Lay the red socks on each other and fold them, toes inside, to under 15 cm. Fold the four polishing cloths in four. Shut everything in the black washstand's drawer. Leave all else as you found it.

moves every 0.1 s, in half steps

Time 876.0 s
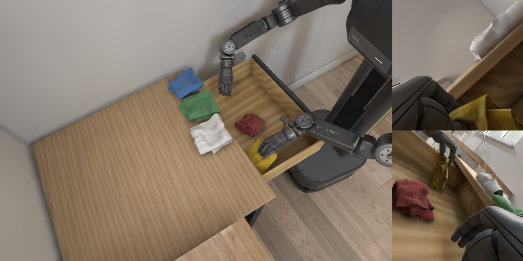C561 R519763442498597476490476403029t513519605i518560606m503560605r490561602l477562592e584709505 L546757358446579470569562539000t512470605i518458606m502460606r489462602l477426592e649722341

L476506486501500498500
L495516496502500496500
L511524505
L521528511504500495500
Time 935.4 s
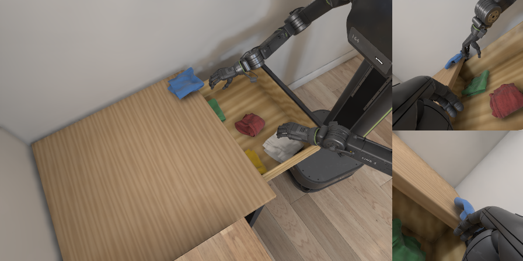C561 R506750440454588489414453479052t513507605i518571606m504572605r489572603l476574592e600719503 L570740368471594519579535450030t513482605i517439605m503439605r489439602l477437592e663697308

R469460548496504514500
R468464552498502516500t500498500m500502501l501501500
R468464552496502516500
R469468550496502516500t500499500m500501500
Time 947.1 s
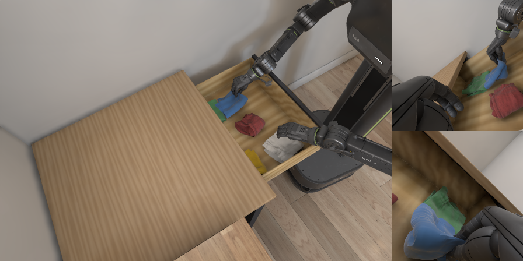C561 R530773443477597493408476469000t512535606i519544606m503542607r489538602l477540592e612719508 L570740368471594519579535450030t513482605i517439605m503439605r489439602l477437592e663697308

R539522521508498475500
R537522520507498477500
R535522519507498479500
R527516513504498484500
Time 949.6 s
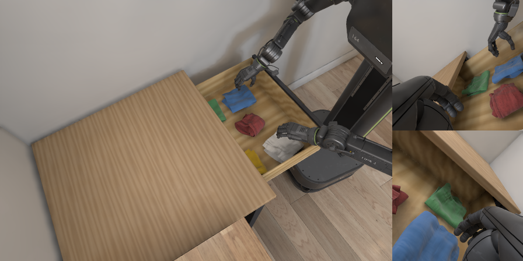C561 R539763447489599496406489468051t512508605i518572606m503570605r489571602l477573592e610713517 L570740368471594519579535450030t513482605i517439605m503439605r489439602l477437592e663697308

R522430494488504534500t500507500i500494500m500495500r500495500l500494500
R521428496487504536500t500504500i500491500m500495500r500495500
R526430495489504537500t500506500i500494500m500495500r500493500l500494500
R544446494489504537500i500494500m500495500r500495500
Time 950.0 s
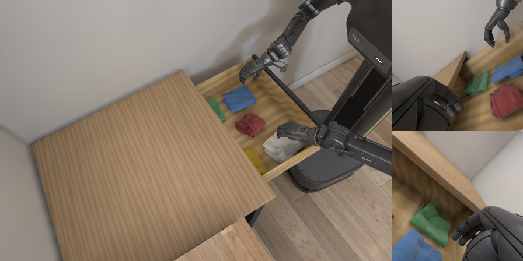C561 R542751446468594490410467471036t512514605i517563606m503563605r489563602l477565592e618713520 L570740368471594519579535450030t513482605i517439605m503439605r489439602l477437592e663697308

R568466493490502535500t500506500i500494500m500495500r500493500l500494500
R586480492490500535500t500509500i500494500m500495500
R592488493490500535500t500506500i500493500m500495500r500493500l500494500
R594492493489500532500t500507500i500493500m500495500e658492459
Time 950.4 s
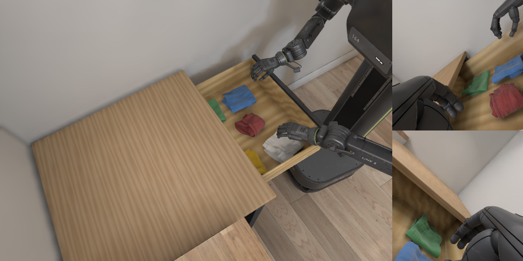C561 R554747445451586485418449475022t512522605i517556606m503557605r489556602l477559592e637714518 L570740368471594519579535450030t513482605i517439605m503439605r489439602l477437592e663697308

R596494492489500532500i500493500m500495500r500495500l500495500e666482443
R602498499490498528500t500504500i500495500m500495500r500495500l500495500e675466432
R611504505494496526500t500505500i500495500m500494500r500495500l500495500e668448433
R619510510495492522500t500505500m500494500r500495500l500494500e621432479
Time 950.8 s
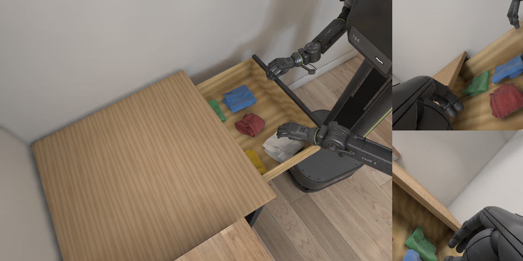C561 R569746445438576481427435478010t513527605i517549606m503551606r489550602l477553592e663710509 L570740368471594519579535450030t513482605i517439605m503439605r489439602l477437592e663697308

R622512509495490517500t500505500i500495500m500494500r500495500l500494500
R622510507492488518500t500505500i500493500m500494500r500495500l500494500
R615506509492488518500t500505500m500494500r500495500l500494500
R586502507494490515500t500505500r500495500l500495500
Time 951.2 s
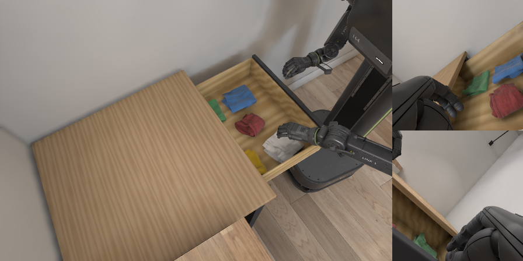C561 R587747446432569476435428476000t513533605i518542606m503544606r489545602l477546592e669699516 L570740368471594519579535450030t513482605i517439605m503439605r489439602l477437592e663697308

R550500504t500505499i500496499m500498499
Rt502516494i499492497m500495498
Rt501507498i500497499m500498499
Rt501504499i500498499
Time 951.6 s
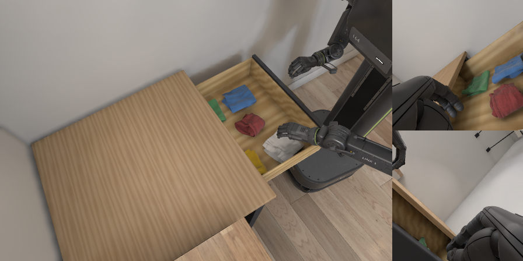C561 R591747446431567474437426475000t512535604i518542605m503541605r489542602l477544592e668697520 L570740368471594519579535450030t513482605i517439605m503439605r489439602l477437592e663697308

hold
R502500501t501503499
hold
Rt501503499i500501500
Ri500501500
Rt501504498
hold
Rt501505498i500499500
hold
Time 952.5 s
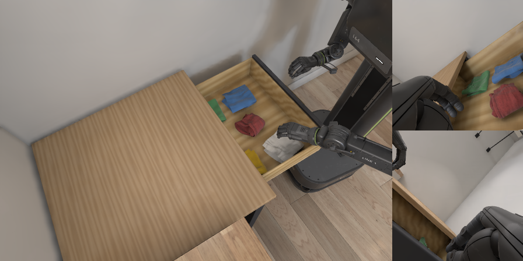C561 R591747446431567473437426475000t512534604i518541605m503541605r489542602l477544592e668697520 L570740368471594519579535450030t513482605i517439605m503439605r489439602l477437592e663697308

R513512501501498498500t501506499
R536534502504494491500e506492500
R559556503507492483500
R575570503508490480500t501504499
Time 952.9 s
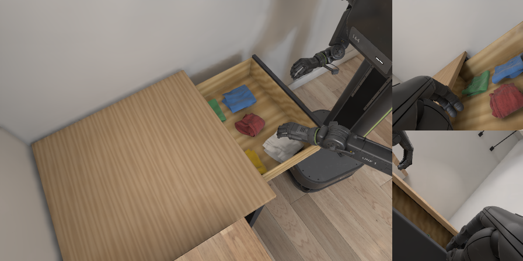C561 R596751446434570473435429473000t512535605i518542606m503541605r489542602l477544592e668696520 L570740368471594519579535450030t513482605i517439605m503439605r489439602l477437592e663697308

R573572502510488476500t501503499i500499500
R556566500511488474500
R538560498512490470500
R525554497515492469500i500498499
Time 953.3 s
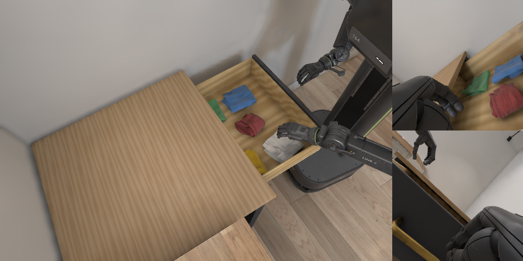C561 R606762446446580474428440465000t512535605i518542606m503541605r489542602l477544592e669695520 L570740368471594519579535450030t513482605i517439605m503439605r489439602l477437592e663697308

R520554498517492470500
R520552498517492470500e539500462
R517554496517492468500e555502441
R507558494518496466500t500503499i500501500e580506397
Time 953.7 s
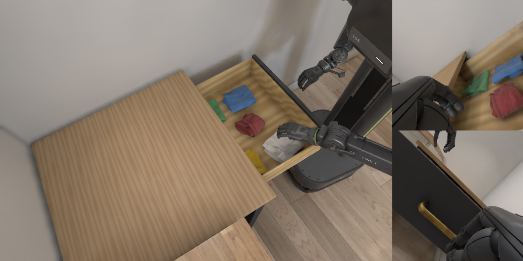C561 R609770446459589479422454458000t512534605i518541605m503541605r489542602l477544592e674695515 L570740368471594519579535450030t513482605i517439605m503439605r489439602l477437592e663697308

R492548484511498472500e549522414
R489548485511500472500e467540495
R494548489513498473500e421546543
R501542498514498476500
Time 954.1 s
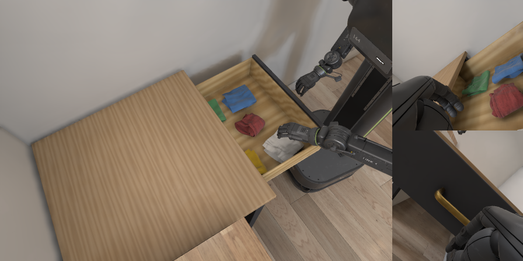C561 R608779443475596486416471454000t511534605i518541605m503541605r489542602l477544592e675700509 L571740368471594519579535450030t513482605i517439605m503439605r489439602l477437592e663697308

R505528504
hold
hold
hold
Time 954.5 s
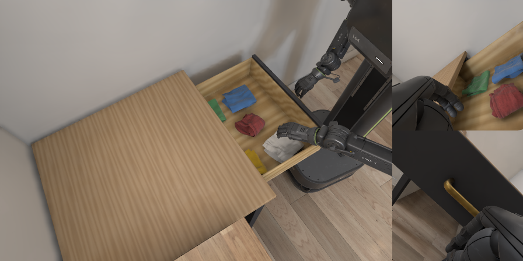C561 R609783444482598490415479452000t511534605i518541605m503541605r489542602l477544592e669703512 L570740368471594519579535450030t513482605i517439605m503439605r489439602l477437592e663697308

hold
hold
hold
hold
hold
hold
hold
hold
hold
hold
Rt501504499
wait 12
Ri500499500
hold
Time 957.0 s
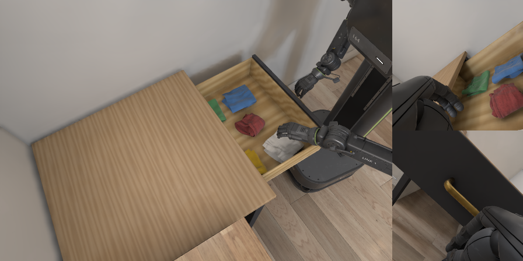C561 R609783444482598490415479452000t512534605i518541605m503541605r489542602l477544592e669703512 L570740368471594519579535450030t513482605i517439605m503439605r489439602l477437592e663697308

R496500498
R488500493
R479500487
R475500483i499498499
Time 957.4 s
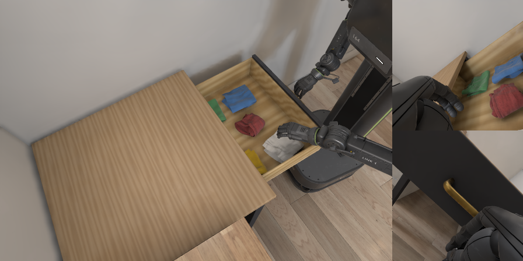C561 R608783443482598490415479452000t512535605i519542606m503541605r489542602l477544592e668704512 L570740368471594519579535450030t513482605i517439605m503439605r489439602l477437592e663697308

R473498482t501504499
R473498482t501505499i499497499
R469498481
R462500478
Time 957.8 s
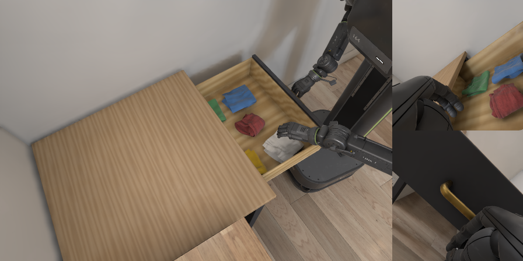C561 R604783441481598490414479453000t512534605i518542606m504537604r489542602l477544592e665707512 L571740369471594519579535449030t513482605i517439605m503439605r489439602l477437592e663697308

R452500474t500503499i500498499m500504501
R449500470i500499500
R446500469
R442500467t500504499
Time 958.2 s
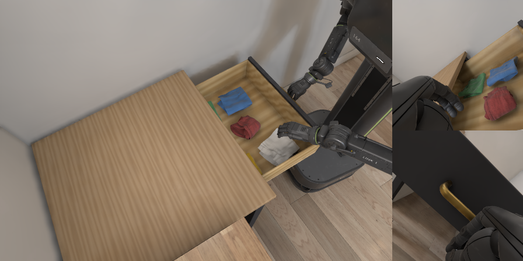C561 R598783437481598490415478453000t512533605i518541605m504537604r489542602l477544592e660711510 L571740369471594519579535449030t513482605i517439605m503439605r489439602l477437592e663697308

R438500466
R435500462
R434500462e426538486
R432498461
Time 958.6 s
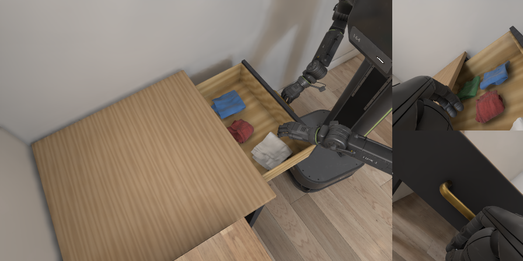C561 R589783432480597490415478453000t512533605i518541605m504537604r489542602l477544592e652717508 L571740369470594519579535449030t513482605i517439605m503439605r489439602l477437592e663697308

R432498461
R432498461
R432498461
R432498461m499505502
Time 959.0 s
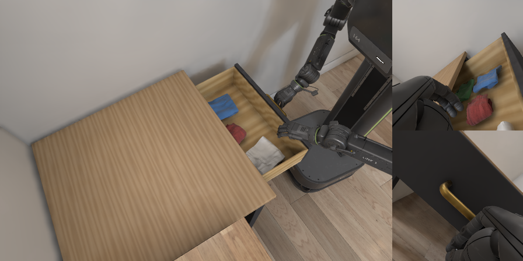C561 R581783428481598490415478453000t512533605i518541605m504537603r489542602l477544592e643721505 L571740369471594519579535449030t513482605i517439605m503439605r489439602l477437592e663697308

R432498461
R431498463
R431498463t500503499
R431498463
